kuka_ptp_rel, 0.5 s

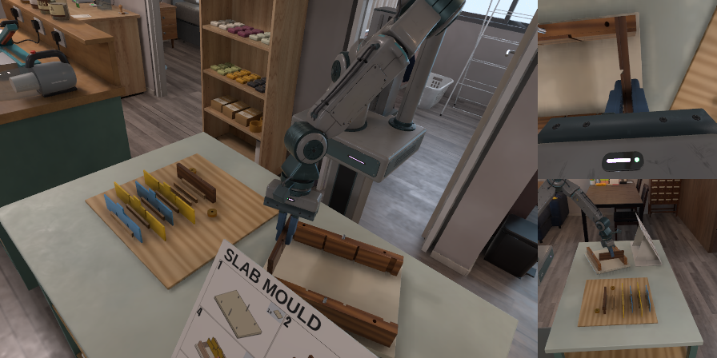R joints -53 48 -44 110 63 34 128, 557 177 913, 20 7 -98, 35 -94 0, 12. Torso joints 589. Base. Camera 1005 471 1454, -63 -50 -59, -67 74 9

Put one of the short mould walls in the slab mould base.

PTP_REL {A1 1.09, A2 1.22, A3 1.31, A4 -0.63, A5 1.21, A6 -0.78, A7 -0.95}
GRIP(0.0)
